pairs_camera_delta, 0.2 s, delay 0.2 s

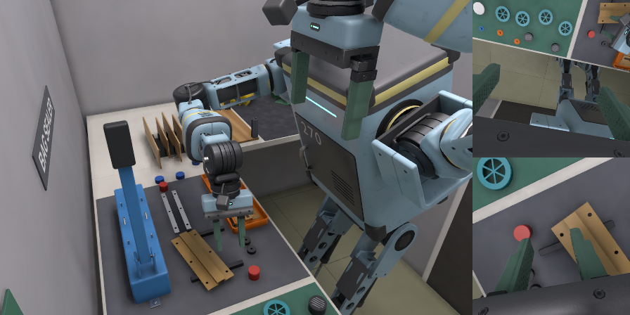R -14 201 803, 7 97 22, -98 11 -16, 43. L 113 -62 450, 1 85 52, -37 -48 79, 110. Base. Camera 1529, -1 -85 -53

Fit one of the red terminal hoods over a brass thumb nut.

R: position x=+55 y=+34 z=+19 rotation rx=-0.9 ry=-8.6 rz=-5.6 | L: position x=+0 y=+1 z=+0 | base forward=+0 left=+0 turn_left=+0.0
